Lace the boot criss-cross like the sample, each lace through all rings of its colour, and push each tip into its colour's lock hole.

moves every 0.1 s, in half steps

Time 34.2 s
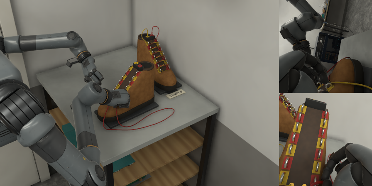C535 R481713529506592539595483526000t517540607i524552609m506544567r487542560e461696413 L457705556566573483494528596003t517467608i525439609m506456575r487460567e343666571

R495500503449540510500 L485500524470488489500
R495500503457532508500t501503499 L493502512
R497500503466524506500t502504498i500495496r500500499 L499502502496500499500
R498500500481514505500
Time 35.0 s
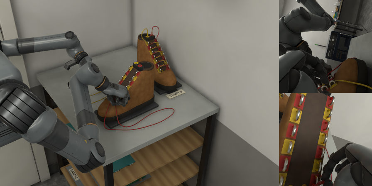C535 R480713529506599508600493505000t516541606i524552609m506544565r487542558e459695437 L456705558569569478492537592003t517467608i525439609m506456575r487460567e340670569

R502500500 L502500501504498509500e505482511
R503498497 L507498502509496520500
R510496491502498500500 L512496507515492535500
R517496486502498501500i500495497 L517498510522488548500
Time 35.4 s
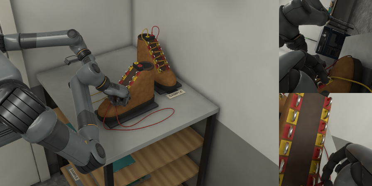C535 R481712527506599509600493506000t516540607i524551609m506545564r486543556e459696436 L457705559554583487481527595003t517467608i525439609m506456575r487460567e342664572

R528498479500494508500t503502499i500497498 L521498511527482553500
R537502473498488519500t502502499r500500501 L521498511530476555500
R549506463498478533500m500500501 L522498513531468550500
R558512459499468546500 L522500515532462546500
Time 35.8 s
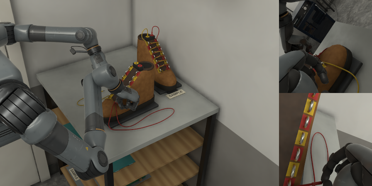C535 R490714521485599507597513519000t516540607i524551609m506545564r486543557e461696429 L461706563517597515458494590003t517467608i525439609m506456575r487460567e355654577

R565516453504462549500 L524502515527454537500
R572520449508458543500 L525504517521446526500
R576526447515456527500m500499501r500499501 L522504515513440511500
R574532447521454509500m500499502 L520504514506436499500
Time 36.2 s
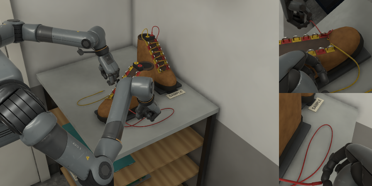C535 R505719510458591504579534550000t516540607i524551609m506545565r487542558e466693418 L465707567492595529427474563003t517467608i525439609m506456575r487460567e365651577

R561536454519454485500r500499502 L515506509495436489500
R550536467516456463500t501503499m500500502 L512506505489438480500e471514499
R534536479509458453500r500500502 L509504504484440475500
R518534491503460452500 L505504503479442472500
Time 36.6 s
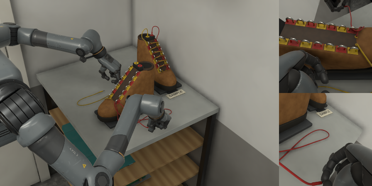C535 R516727503482598502563510577000t516540607i524551609m506544567r487542560e465692406 L468708568496599516403492525003t517467608i525439609m506456575r487460567e359654577

R499532506499468461500m500500501 L503502503476444469500
R482532519498478474500 L502502500475446467500
R467530526499488486500 L500504498473448465500
R462528528 L497504497471450464500
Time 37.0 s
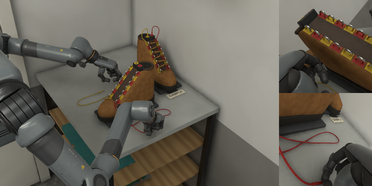C535 R512734507499600500552501585000t516540607i524551609m506544568r487542560e463693404 L469708568518598498403518483003t517467608i525439609m506456575r487460567e348664573

R468524522 L495504495470452462500
R481518513t501502499i500498498 L492506494469456458500
R491510506t500501500i500499500 L492506492469460456500
R497504503t500499500i500501500 L489506488468464454500
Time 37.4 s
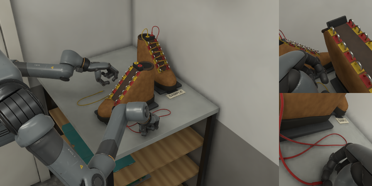C535 R509737510499600500553501585000t516540607i524551609m506544568r487542560e461695407 L469708566551585487423538448003t517467608i525439609m506456575r487460567e336683558

Rt500498500 L485508487467470450500
Rt500497500i500503500 L482510484466480446500
R494498499t500497500i500503500 L479512480470496445500
R485496499t501494501i501508501m500500501r500500501 L476514479475510446500
